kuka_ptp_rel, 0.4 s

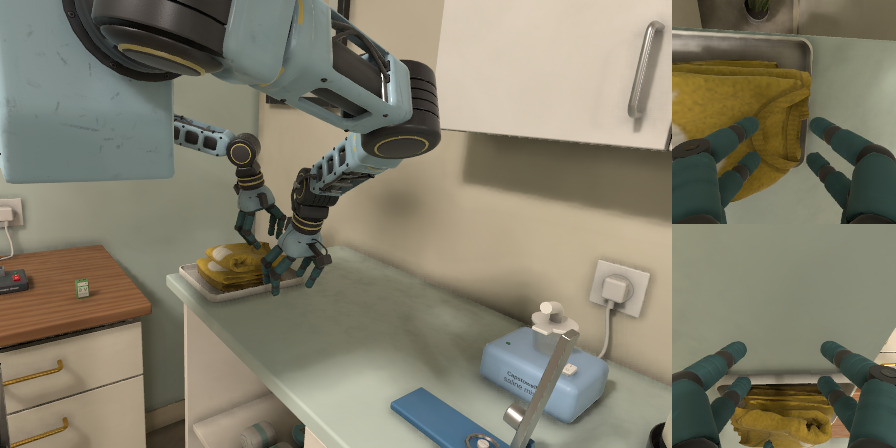R joints 78 1 -114 75 -90 44 74, 422 121 947, -1 34 -94, -100 0 1, 64, tips 19 -40 131, 19 40 131, -19 40 131, -19 -40 131. L joints 40 67 -62 106 57 -65 -139, 478 321 978, 27 0 -96, 96 0 27, 44, tips 19 30 131, 19 -30 132, -19 -30 131, -19 30 131. Torso joints 874. Base. Camera -47 -575 1288, 62 74 -25, 78 -63 8

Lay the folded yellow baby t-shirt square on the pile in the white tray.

R: GRIP(64.5)
L: PTP_REL {A1 -1.31, A2 5.47, A3 1.01, A4 7.55, A5 -2.37, A6 2.09, A7 4.61}
L: GRIP(55.5)
L: SET_thumb({thumb_x 0.0, thumb_y 6.1, thumb_z 0.0})
L: SET_index({index_x 0.0, index_y -6.1, index_z -0.1})
L: SET_middle({middle_x 0.0, middle_y -6.1, middle_z -0.1})
L: SET_ring({ring_x 0.0, ring_y 5.9, ring_z 0.0})
